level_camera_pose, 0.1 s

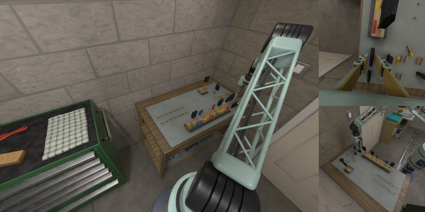R 746 764 858, 0 100 0, -48 0 88, 30. Base. Camera 860, 0 70 72, 100 0 0
R686691464500600500452500588030 B500500500

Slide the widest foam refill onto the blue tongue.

R686699464500600500452500588030
